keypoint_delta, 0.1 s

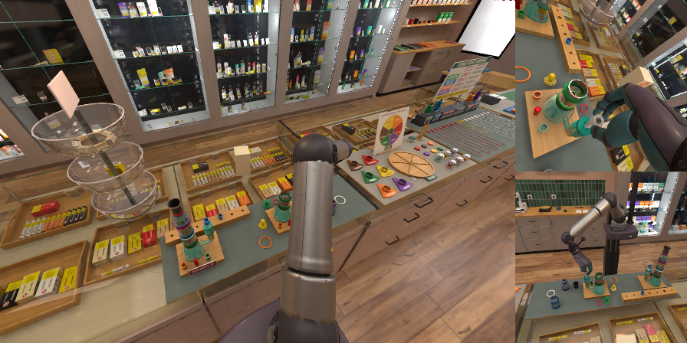R 202 654 655, 0 100 1, -94 -1 35, 14, tips 16 33 124, 24 62 125, 6 61 124, -10 43 56, -22 42 50. Base. Camera 866, 0 67 75, 100 0 0

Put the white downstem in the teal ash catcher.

R500508501487500504513500494t501511497i499493498m500496499r500500500l501499500 B500500500
